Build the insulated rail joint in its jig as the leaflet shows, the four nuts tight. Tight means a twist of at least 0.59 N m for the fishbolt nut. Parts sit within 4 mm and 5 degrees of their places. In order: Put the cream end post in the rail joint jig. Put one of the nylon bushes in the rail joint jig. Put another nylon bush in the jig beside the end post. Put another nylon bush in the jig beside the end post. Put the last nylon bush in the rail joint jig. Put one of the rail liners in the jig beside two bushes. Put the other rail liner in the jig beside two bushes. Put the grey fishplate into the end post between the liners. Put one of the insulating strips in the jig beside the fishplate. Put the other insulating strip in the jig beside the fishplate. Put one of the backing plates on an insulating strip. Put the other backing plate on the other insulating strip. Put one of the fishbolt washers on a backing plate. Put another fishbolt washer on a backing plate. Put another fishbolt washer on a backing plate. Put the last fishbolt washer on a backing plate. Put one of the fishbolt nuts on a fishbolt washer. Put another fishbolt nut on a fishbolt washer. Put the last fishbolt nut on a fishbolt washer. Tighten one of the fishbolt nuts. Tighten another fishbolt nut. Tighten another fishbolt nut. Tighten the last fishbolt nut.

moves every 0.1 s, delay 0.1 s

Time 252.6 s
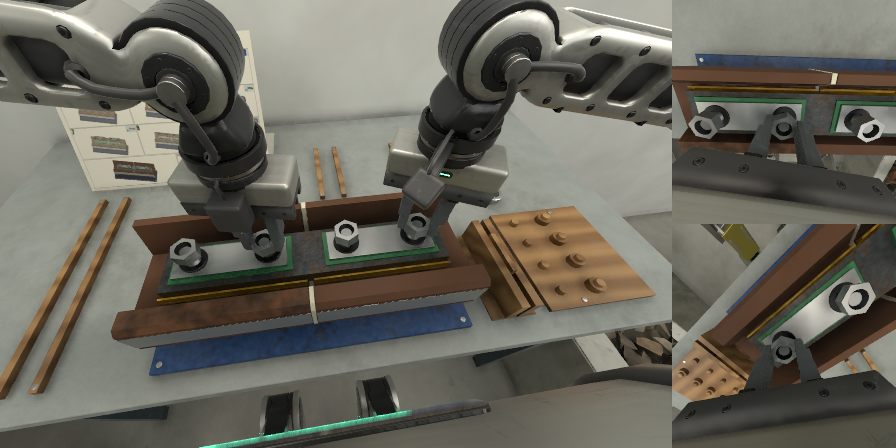C552 R524571304500600499409500541029e595528302 L472571297500600500599500484029e401505286 E492553

R501502501501554499500e501496500 L499500500501553500500
R501502501501554499500 L499500500501553500500
R501502501501554499500 L499500500501553500500
R501502501501554499500 L499500500501553500500
R501502500501554499500 L499500500501554500500e499504500
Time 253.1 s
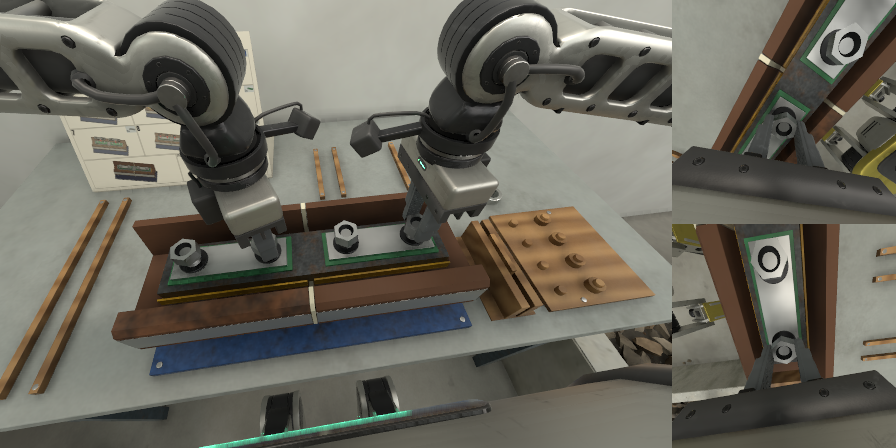C552 R524571305500600500486500599029e595527302 L472571297500600500540500408029e401510287 E492553

R501502500500554499500 L499500500501554500500
R501502500500554499500e500496500 L499500500501553500500e500503500
R501502500500554499500 L499500500501553500500
R501502500500554499500 L499500500501553500500
R501502500500554499500 L499500501501553500500
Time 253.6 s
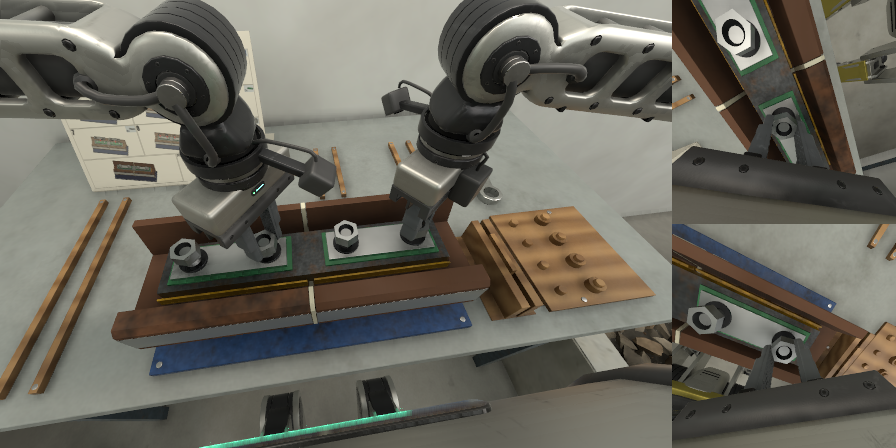C552 R524571305500600500576500565029e596525302 L472571297500600500443500418029e401513287 E492553

R501502500500554499500 L499500501501553500500
R501502500500554499500e500496500 L499500501501553500500
R501502500500554499500 L499500501501553500500
R501502500500555500500 L500500501501554500500e499503500
R501502500500555500500 L500501501500554499500
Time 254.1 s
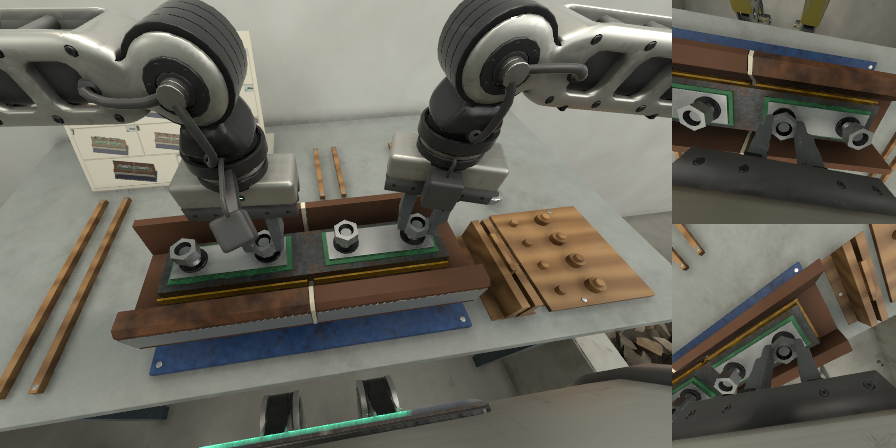C552 R524571305500600501595500470029e596524302 L472571297500600500400500504029e401517288 E492553

R500502500500554500500 L500501501500553499500
R500502500500550500500 L500501501501549500500
R500502500500532500500e499497500 L500500501500531500500
L500500501500511499500
hold
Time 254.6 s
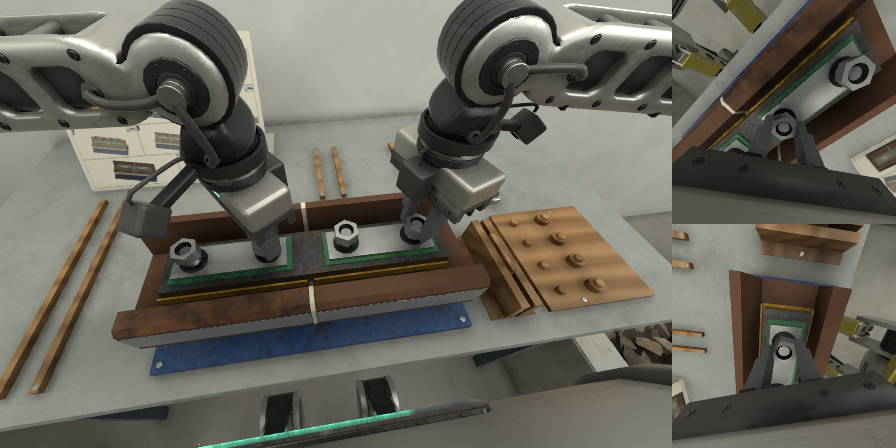C552 R524571305500600500547500412029e596523302 L472571297500600500432500573029e401519288 E492553

hold
R500500500
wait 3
R500500500500500500511 L500500501500500500511
hold
R500500500500499500500 L500501500500498499500
R500501500500482500500 L500500499500481499500
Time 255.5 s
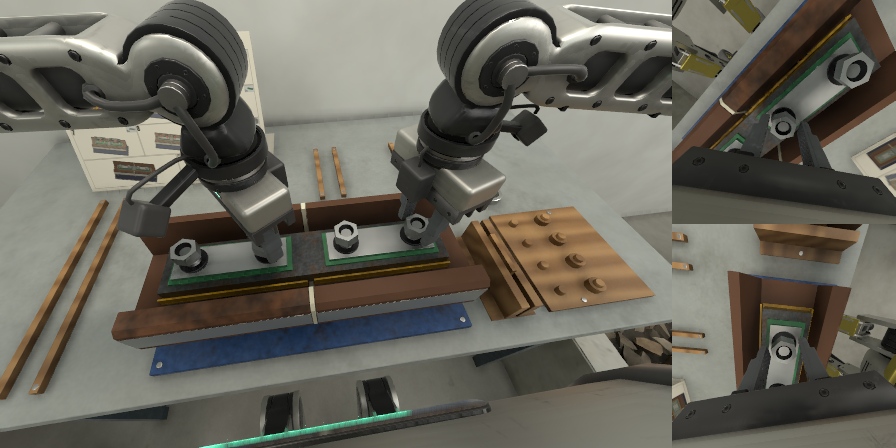C552 R524571305500600500546500411040e596523302 L472571297500600500432500573040e401519288 E492553

R500502500500461500500 L500500499500461500500
R500502500500450500500 L501500500500450500500
R500501500500447500500 L501500500500447500500
R500500500500447500500 L500500500500447500500e499493499
R500500500500447499500 L500500500500447500500
